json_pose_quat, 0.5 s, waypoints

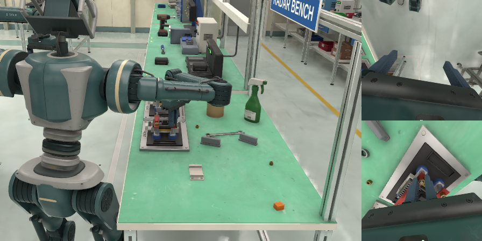R 384 -300 944, 0 -1 -100, -92 40 0, 15. L 328 256 1163, 0 0 -100, 0 100 0, 110. Base. Camera -1142 -662 1619, 90 19 -39, 22 -97 3
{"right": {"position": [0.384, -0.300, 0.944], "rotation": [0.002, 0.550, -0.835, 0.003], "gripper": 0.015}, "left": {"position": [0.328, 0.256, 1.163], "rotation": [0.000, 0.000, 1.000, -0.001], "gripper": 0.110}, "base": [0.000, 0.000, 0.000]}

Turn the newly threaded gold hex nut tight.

{"right": {"position": [0.385, -0.300, 0.944], "rotation": [0.002, 0.546, -0.838, 0.003], "gripper": 0.028}, "left": {"position": [0.328, 0.256, 1.162]}}
